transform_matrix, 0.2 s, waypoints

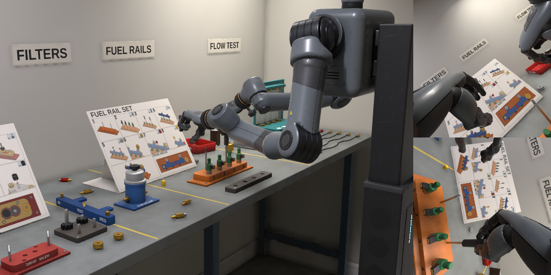R 548 -62 159, 28 -42 -86, 86 51 2, 11, tips 17 32 123, 25 58 125, 6 60 124, -13 42 57. L 550 160 184, 60 -12 -79, -77 17 -62, 40, tips 17 -18 124, 26 -75 124, 6 -75 124, -13 -40 66. Base. Camera -554 1482 544, 60 -77 -21, -79 -61 0
right matrix: -0.434 0.858 0.275 0.548 0.746 0.513 -0.425 -0.062 -0.506 0.021 -0.863 0.159; gripper: 0.011; thumb: 0.017 0.032 0.123; index: 0.025 0.058 0.125; middle: 0.006 0.060 0.124; ring: -0.013 0.042 0.057
left matrix: -0.207 -0.770 0.604 0.550 -0.978 0.166 -0.123 0.160 -0.005 -0.616 -0.788 0.184; gripper: 0.040; thumb: 0.017 -0.018 0.124; index: 0.026 -0.075 0.124; middle: 0.006 -0.075 0.124; ring: -0.013 -0.040 0.066
base: 0.000 0.000 0.000

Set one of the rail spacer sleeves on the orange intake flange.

right matrix: -0.434 0.858 0.276 0.548 0.746 0.514 -0.424 -0.062 -0.506 0.022 -0.863 0.133; gripper: 0.000; thumb: 0.018 0.043 0.120; index: 0.024 0.052 0.123; middle: 0.006 0.055 0.123; ring: -0.013 0.041 0.058
left matrix: -0.205 -0.771 0.603 0.550 -0.979 0.165 -0.121 0.161 -0.006 -0.615 -0.789 0.184; gripper: 0.041; thumb: 0.016 -0.018 0.124; index: 0.026 -0.074 0.124
